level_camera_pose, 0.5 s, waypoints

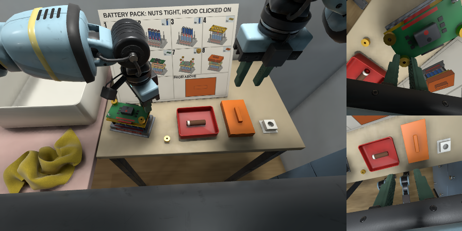R 176 275 273, -1 100 1, 100 1 6, 35. L -85 402 291, 0 100 1, -58 0 82, 18. Base. Head -3 58. Camera 1297, 0 84 53, 100 0 0
R544569318499600501600501506035 L479601323500600501442500582018 B500500500 E500500

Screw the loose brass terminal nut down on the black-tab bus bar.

L479600323500600501400500500028
